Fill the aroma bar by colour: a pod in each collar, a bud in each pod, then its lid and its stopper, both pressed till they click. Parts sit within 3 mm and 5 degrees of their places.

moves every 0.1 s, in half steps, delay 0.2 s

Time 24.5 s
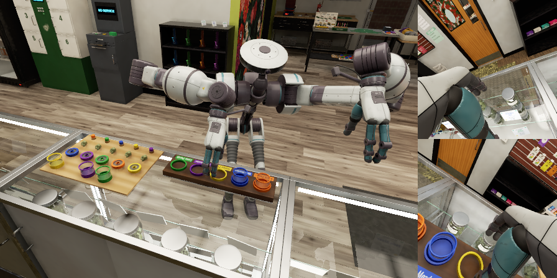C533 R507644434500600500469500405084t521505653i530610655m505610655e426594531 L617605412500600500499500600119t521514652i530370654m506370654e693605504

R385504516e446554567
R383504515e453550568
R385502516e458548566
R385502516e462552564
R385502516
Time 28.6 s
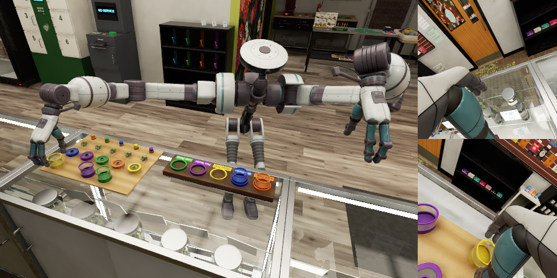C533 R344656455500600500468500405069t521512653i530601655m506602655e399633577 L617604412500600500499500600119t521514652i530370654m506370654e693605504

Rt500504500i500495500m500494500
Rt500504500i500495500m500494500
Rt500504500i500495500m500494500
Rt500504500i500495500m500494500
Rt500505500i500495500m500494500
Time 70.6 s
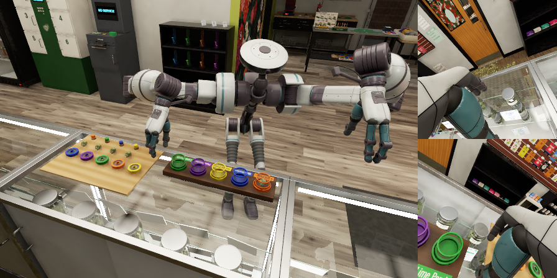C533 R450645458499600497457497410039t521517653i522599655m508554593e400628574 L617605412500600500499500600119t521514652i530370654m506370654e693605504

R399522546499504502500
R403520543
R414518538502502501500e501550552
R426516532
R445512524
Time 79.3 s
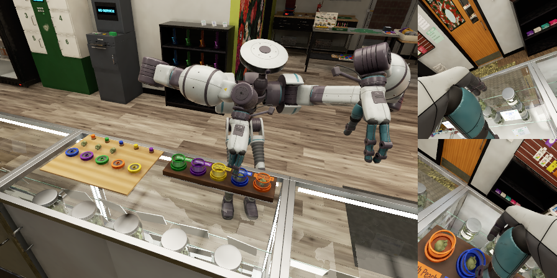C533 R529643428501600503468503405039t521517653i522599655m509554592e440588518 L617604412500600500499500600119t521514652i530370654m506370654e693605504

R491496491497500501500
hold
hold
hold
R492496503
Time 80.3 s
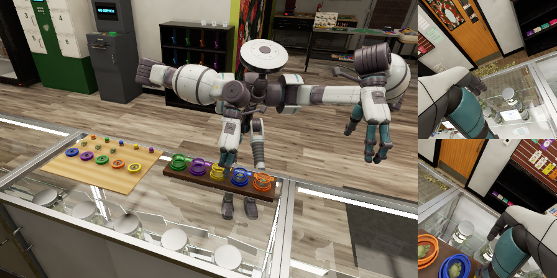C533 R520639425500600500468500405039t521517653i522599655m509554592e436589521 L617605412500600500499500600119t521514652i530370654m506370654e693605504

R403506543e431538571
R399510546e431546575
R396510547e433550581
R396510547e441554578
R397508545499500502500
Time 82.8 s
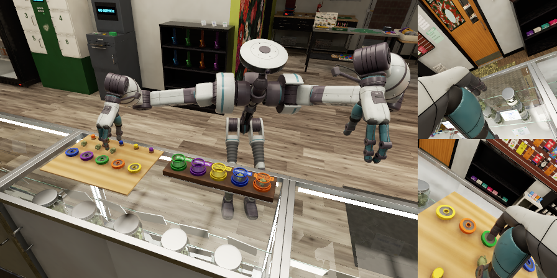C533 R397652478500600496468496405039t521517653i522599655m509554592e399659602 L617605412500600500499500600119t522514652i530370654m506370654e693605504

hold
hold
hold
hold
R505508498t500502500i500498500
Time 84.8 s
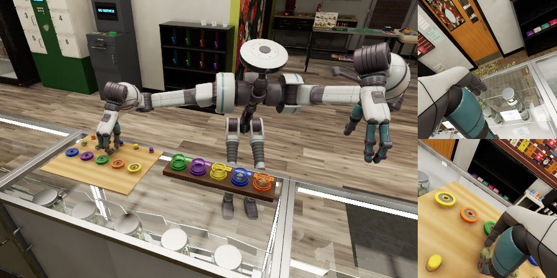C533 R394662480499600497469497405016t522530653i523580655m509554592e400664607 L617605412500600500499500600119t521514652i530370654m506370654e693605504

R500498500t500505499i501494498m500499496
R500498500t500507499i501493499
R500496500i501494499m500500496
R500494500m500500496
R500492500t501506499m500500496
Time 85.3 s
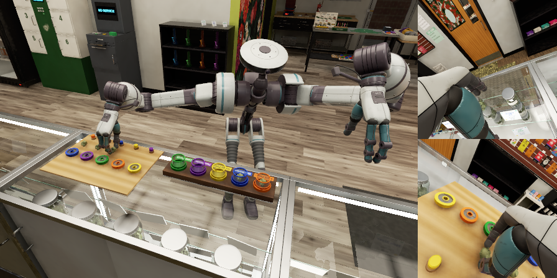C533 R394662480499600497469497405013t521532653i524578655m509553589e400664607 L617605412500600500499500600119t521514652i530370654m506370654e693605504

R500490500m500500496
R503484499
R508478497m500501497
R525472490
R544470484
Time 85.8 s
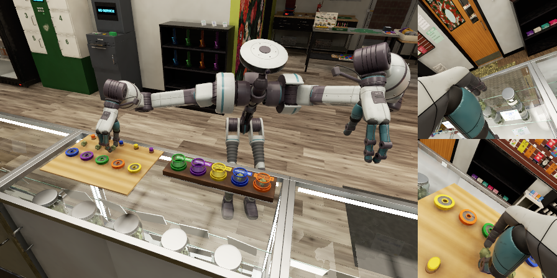C533 R394659480499600497469496405012t521533653i524576655m509554584e400664606 L617605412500600500499500600119t521514652i530370654m506370654e693605504

R566474475
R583478468t501506499i500495499m500501499
R597482463
R604480462503500499500
R606480461
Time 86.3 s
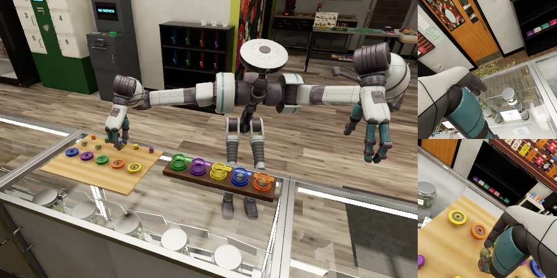C533 R409652474499600497469496405012t522533653i524576655m509555581e399657600 L617604412501600500499500600119t521514652i530370654m506370654e693605504

R607480460504500497500
R607480460
R607480460504500497500
R607480460
R605482459503500499500e512422430
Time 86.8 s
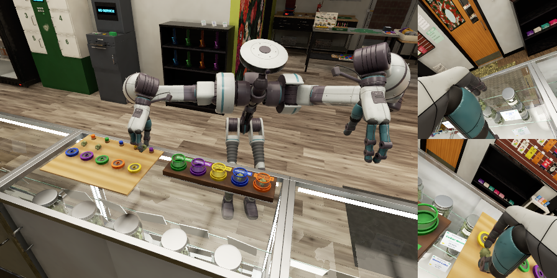C533 R436647465500600499468499405012t522533653i524576655m509556581e397642587 L617605412501600500499500600119t521514652i530370654m506370654e693605504

R605484459503500499500e518430424
R607488460e523432422
R610492459502500496500
R607496460502500496500
R607498460503500499500
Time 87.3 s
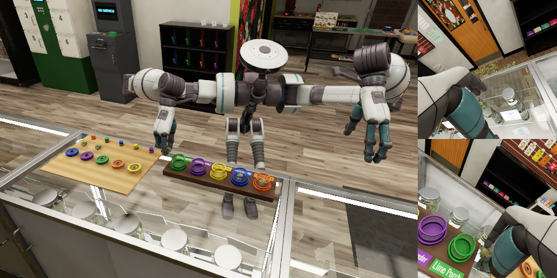C533 R463644455500600502468502405012t522533653i524576655m509556581e401622569 L617605412501600500499500600119t521514652i530370654m506370654e693605504

R607498460503500499500
R608498458e551440416
R605498459501500498500
R599500462
R590500467
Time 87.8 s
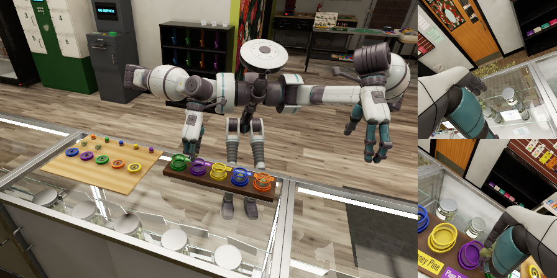C533 R491643445501600505468505405012t522533653i524576655m509556581e412604548 L617604412501600500499500600119t521514652i530370654m506370654e693605504

R573504474
R557508479e535484457
R533514487
R515516492t502506499i501495499
R504508497
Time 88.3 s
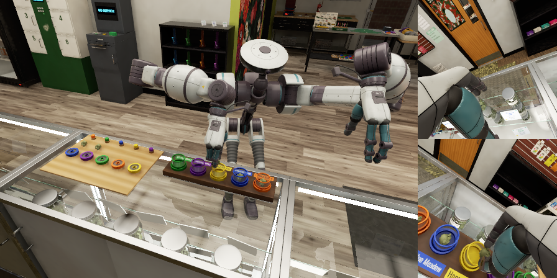C533 R510644438501600505468505405011t522534653i524576655m509556581e425594532 L617605412500600500499500600119t521514652i530370654m506370654e693605504

hold
hold
hold
hold
Rt500503499i500497499
Rt499500500i500500501
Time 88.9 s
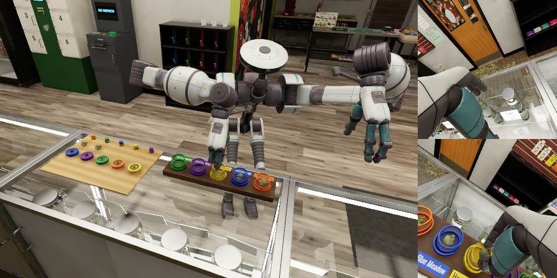C533 R512646437502600505468505405011t523534653i524576655m509556581e426594531 L617604413500600500499500600119t521514652i530370654m506370654e693605504

Rt500499500i500501500
hold
Rt501499500i500501499
Rt501499500
Rt500495500i499506500m500500501
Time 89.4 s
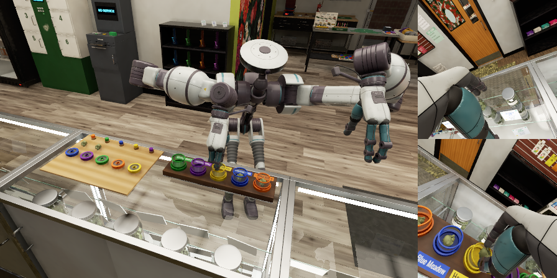C533 R512646437502600505468505405013t522533653i524577655m509556581e426594531 L617604412500600500499500600119t521514652i530370654m506370654e693605504

Rt499492500i498511500m500499506
Rt499490500i498513500m500500505
Rt499489500i498512500m500501505
Rt499489500i499511500m500501504
Rt500493500m500499506
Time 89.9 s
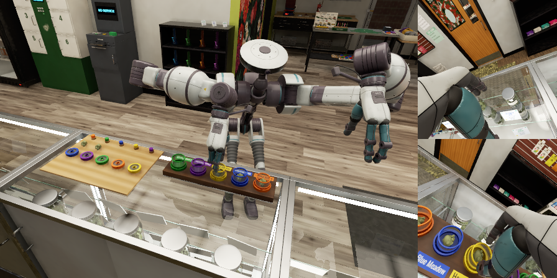C533 R512646437502600505468505405028t522524653i522590655m509555586e426594531 L617605412500600500499500600119t521514652i530370654m506370654e693605504

Rt500497500
Rt500501500
Rm500500501
hold
R498496499
R496486496
R485478486497500501500
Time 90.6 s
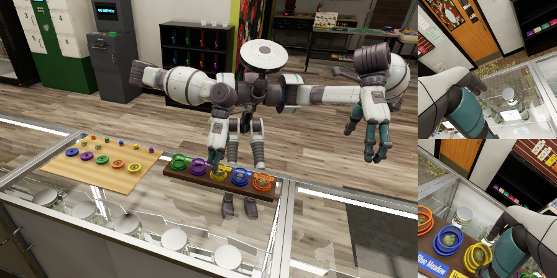C533 R512646437502600505468505405039t521517653i521598655m509554592e426594531 L617605412500600500499500600119t521514652i530370654m506370654e693605504

R471476472495500502500
R462482468492500503500
R465488471
R476494481
R491498491497500501500
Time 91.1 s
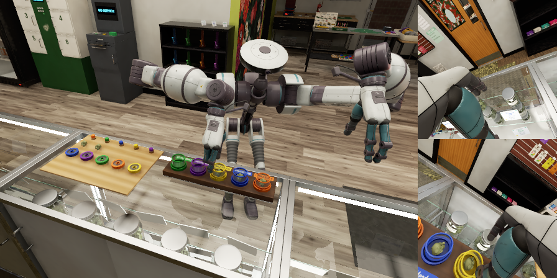C533 R507642432501600502468502405039t521517653i521599655m509554592e426594532 L617604412500600500499500600119t521514652i530370654m506370654e693605504

R499500497
hold
hold
R509506496
R516510490
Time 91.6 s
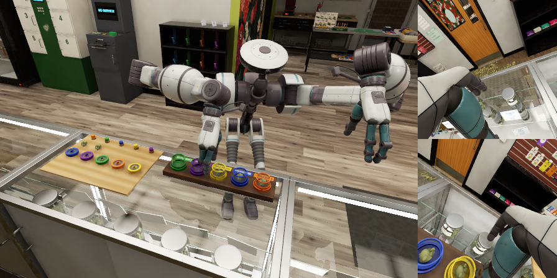C533 R504641430500600500468500405039t521517653i521599655m509554592e425595533 L617605412500600500499500600119t521514652i530370654m506370654e693605504

R525518486e514502476
R525524486
R518530491
R509530496
R503524499
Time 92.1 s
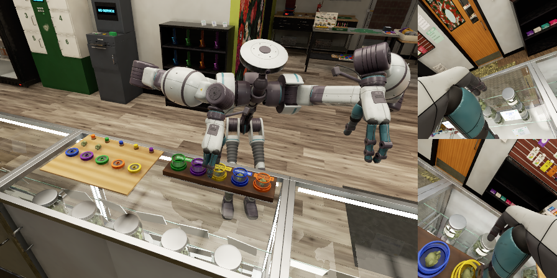C533 R507643428500600500468500405039t521517653i521599655m509554592e427595529 L617604412501600500499500600119t521514652i530370654m506370654e693605504

R500518500
R500514500
R500512500
R501508503
R502506505
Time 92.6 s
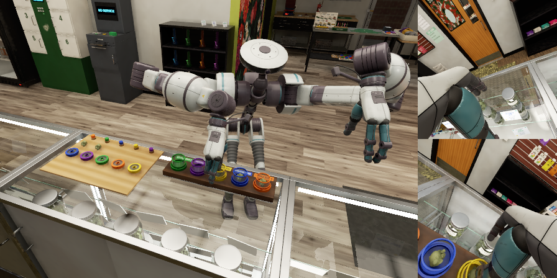C533 R509650427500600500468500405039t521517653i521599655m509554592e428596527 L617604412500600500499500600119t521514652i530370654m506370654e693605504

R501504507
R501502507
R500498504
R501492503
R500482500
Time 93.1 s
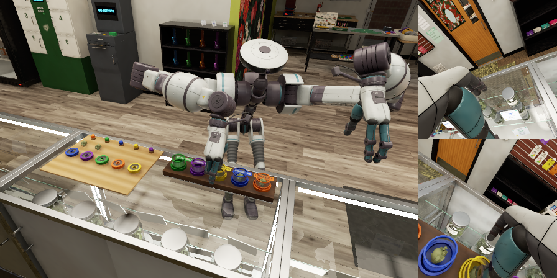C533 R509651428500600500468500405039t521517653i521599655m509554592e427596528 L617605412500600500499500600119t521514652i530370654m506370654e693605504

R497472501
R487464503
R479462507e490500515
R474468507
R474482507
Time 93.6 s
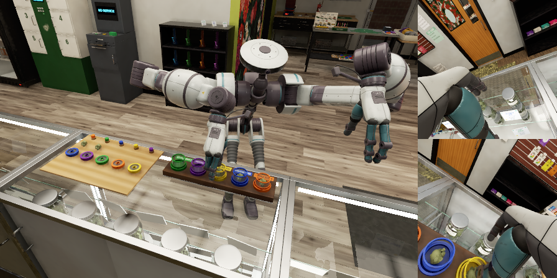C533 R509646429500600500468500405039t521517653i521599655m509554592e427594529 L617605412500600500499500600119t521514652i530370654m506370654e693605504

R483490503
hold
hold
hold
hold
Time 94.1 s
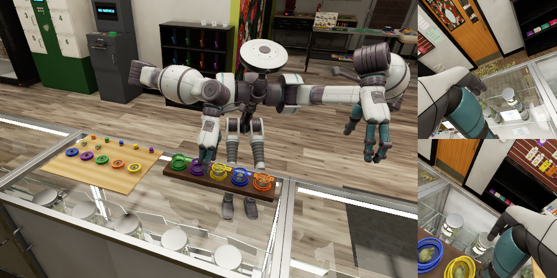C533 R504641430500600500468500405039t521517653i521599655m509554592e425595532 L617604412500600500499500600119t521514652i530370654m506370654e693605504

R494494504t500499500
R485490508
R466490514
R448496523
R429504531
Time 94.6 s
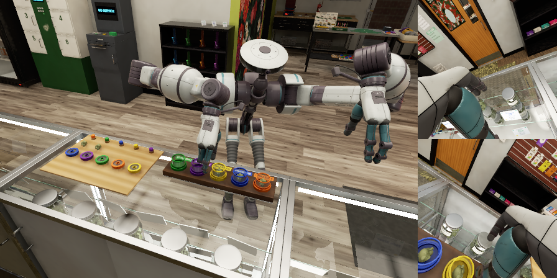C533 R503640430500600500468500405039t521517653i521599655m509554592e424595533 L617605412500600500499500600119t521514652i530370654m506370654e693605504

R414508538500498500500e448548564
R403510543500496500500e444560573
R399512546e446564578
R399512546500496500500e451564581
R399512546500496500500
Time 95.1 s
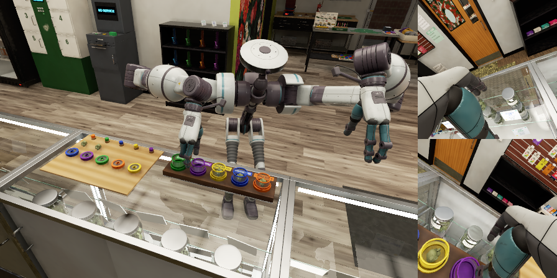C533 R484640438500600499469499405039t521517653i521599655m509554592e413605547 L617605412500600500499500600119t521514652i530370654m506370654e693605504

R399510546500496500500
R399512546500496500500
R399512546500496500500
R399512546500496500500
R398512543499496502500
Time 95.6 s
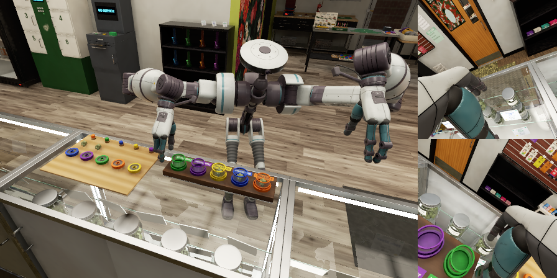C533 R458643450500600498473499404039t521517653i521599655m509554592e402621568 L617604412500600500499500600119t521514652i530370654m506370654e693605504

R398512543501496503500
R399512546502496501500
R399512546500496500500
R399512546500496500500e498558553
R399512546499496502500e502550550
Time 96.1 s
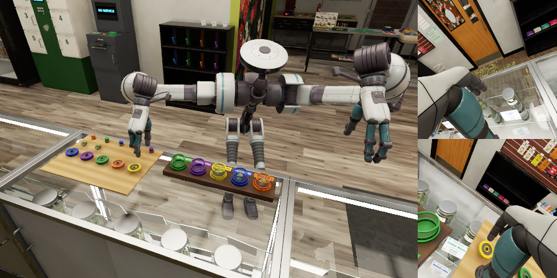C533 R432646461500600498476498403039t521517653i521599655m509554592e398639585 L617605412500600500499500600119t521514652i530370654m506370654e693605504

R399510546499496502500
R398510543499496502500
R398512543500496500500
R398512543500496500500
R399512546499496502500
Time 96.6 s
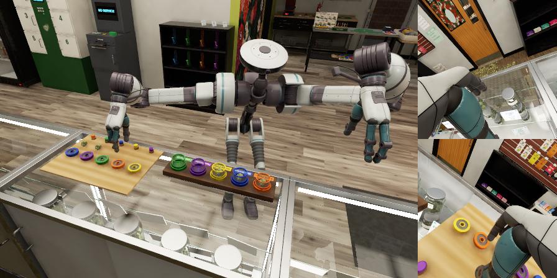C533 R406649472500600497480497402039t521517653i521599655m509554592e398653597 L617604412500600500499500600119t521514652i530370654m506370654e693605504

R402510545
R414510538
R429508531502500501500e503508513
R448506523e501498512
R462504517e501500507
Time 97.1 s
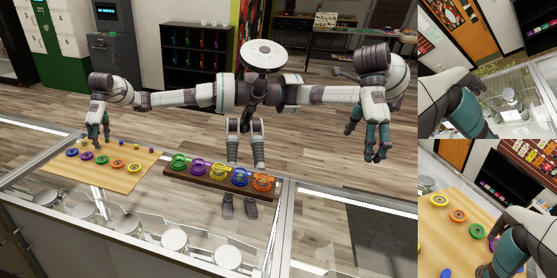C533 R381652483500600496483496402039t521517653i521599655m509554592e400662603 L617604413500600500499500600119t521514652i530370654m506370654e693605504

R479502510
R492500503
hold
hold
hold
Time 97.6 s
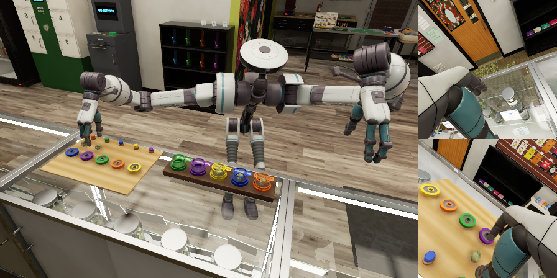C533 R373653487500600497483497402039t521517653i521599655m509554592e400662605 L617604412500600500499500600119t521514652i530370654m506370654e693605504

R504510500t500504500i500496500
R510520498t500505500i500495500
R510530498i500494500
R508532497t500504500i501494500
R504532500t500504500i501494500
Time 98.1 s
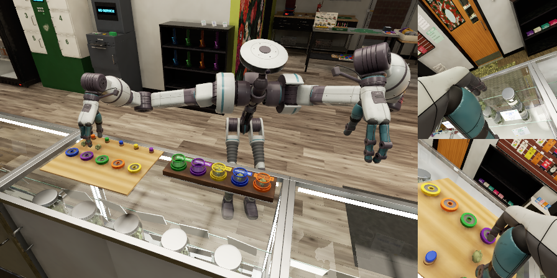C533 R373654486499600497483497402037t521518653i521597655m509554592e400663605 L617605412500600500499500600119t521514652i530370654m506370654e693605504

R502526501t500504500i501494500
R500518500t500504500i501494500
R500512500t500504500i500494500
Rt500504500i500494500
Rt500505500i500494500
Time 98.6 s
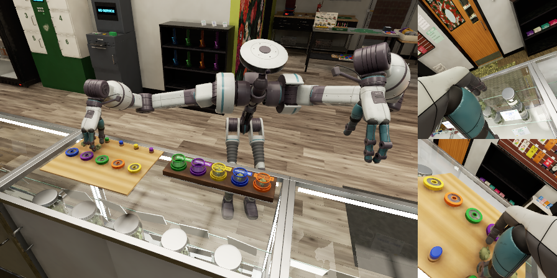C533 R375661486499600497483497402026t521525653i523587655m509554592e401667608 L617604412500600500499500600119t521514652i530370654m506370654e693605504

Rt500505500i501494500
Rt500505500i501494500
Rt500501500i501497500
Rt500504499i500496499
Rt500506498i500494498m500500496
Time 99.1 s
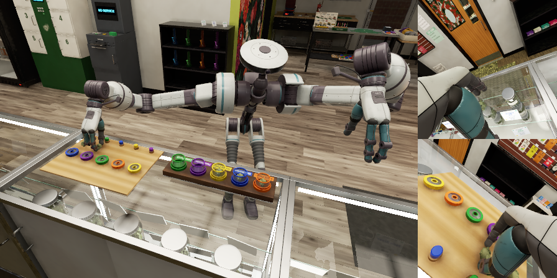C533 R375662486499600497483497402016t522530654i523579655m509554592e401667608 L617605412500600500499500600119t521514652i530370654m506370654e693605504

R500498500
Rt500508499i501493499
R500496500t501507499m500500496
R500496500m500500496
R500494500i501494498m500500496
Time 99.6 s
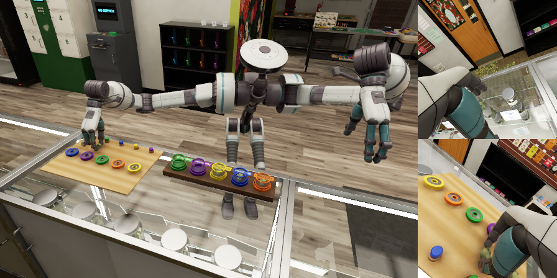C533 R375662486499600497483497402014t521531653i523577655m509555589e401667608 L617605412500600500499500600119t521514652i530370654m506370654e693605504

R500494500m500500496
R500490500
R503484499m500501497
R508476497
R522474491
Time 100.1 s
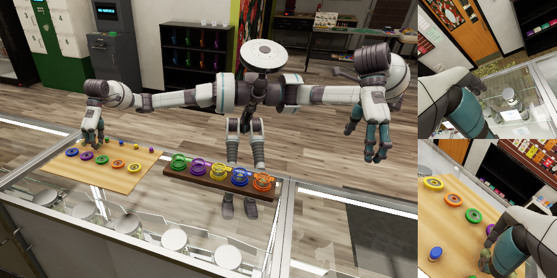C533 R375661486500600497483497402012t521533653i524576655m509555583e401666607 L617605412500600500499500600119t521514652i530370654m506370654e693605504

R542472483
R566476475
R585480469
R597486463500502500500e494472486
R602486461503504499500
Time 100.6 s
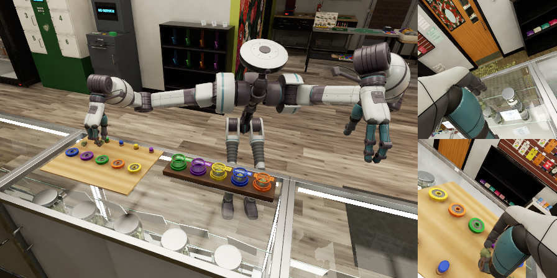C533 R383654483499600497483497402012t522533653i524576655m509556581e400663604 L617604412501600500499500600119t521514652i530370654m506370654e693605504

R606484461503506499500
R607484460504506497500
R607486460
R605486459503504499500
R605484460503506499500
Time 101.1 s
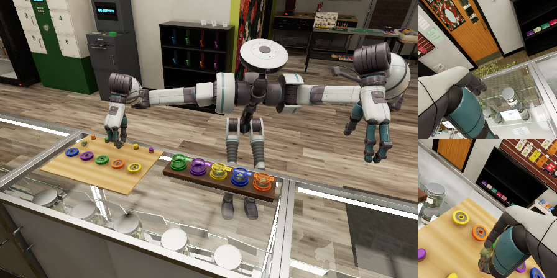C533 R409650474499600499479499402012t522533653i524576655m509556581e398654598 L617604412501600500499500600119t521514652i530370654m506370654e693605504

R606484461504506497500
R606484461502506496500
R605486459501506498500
R605484459503504499500
R607486460503504499500e517424426
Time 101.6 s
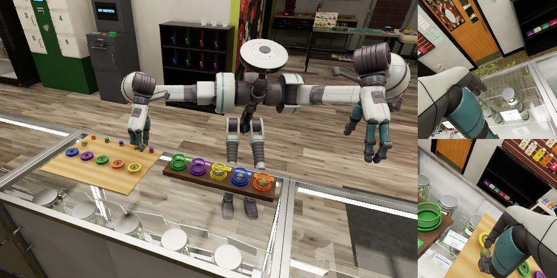C533 R436647464500600502475502403012t522533653i524576655m509556581e398639585 L617604412501600500499500600119t521514652i530370654m506370654e693605504

R607488460503506499500e520432425
R607494460503506499500e525432423
R605494459501504498500
R605496460501504498500
R598498464
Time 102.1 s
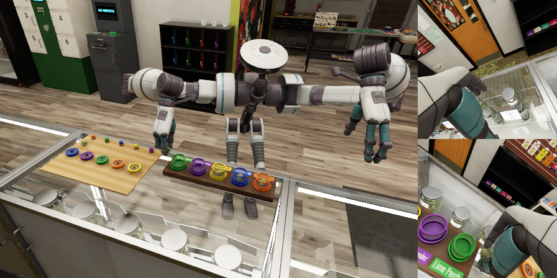C533 R463644454501600504470504405012t522533653i524576655m509556581e402620566 L617605412501600500499500600119t521514652i530370654m506370654e693605504

R588500468
R571504473
R555508480e525478459
R533512487e513494473
R516514495
